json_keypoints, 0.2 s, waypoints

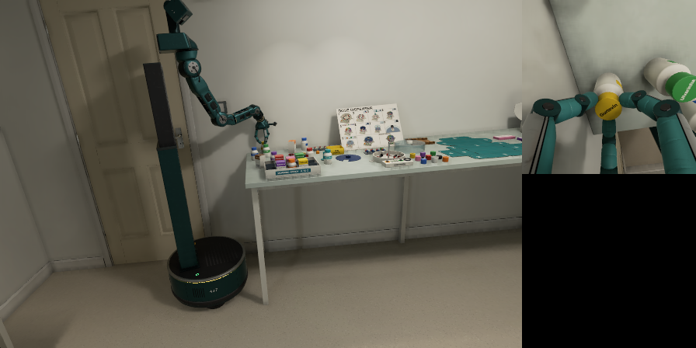R 525 172 937, 0 0 -100, -82 -57 0, 31, tips 0 -25 153, 20 12 153, -20 12 153. Base. Camera -52 -1853 1396, 24 92 -31, 96 -28 -9
{"arm": {"points": [525.3, 172.0, 1057.5, 545.9, 186.2, 937.3, 504.1, 156.9, 937.6], "thumb": [0.0, -24.9, 152.6], "index": [20.2, 11.7, 152.6], "middle": [-20.2, 11.7, 152.7]}, "base": [0.0, 0.0, 0.000]}

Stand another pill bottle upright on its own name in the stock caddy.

{"arm": {"points": [525.9, 171.2, 1067.9, 539.2, 180.3, 947.8, 511.8, 161.1, 947.9], "thumb": [0.0, -14.8, 148.5], "index": [7.0, 4.0, 146.6], "middle": [-9.6, 5.6, 147.2]}}
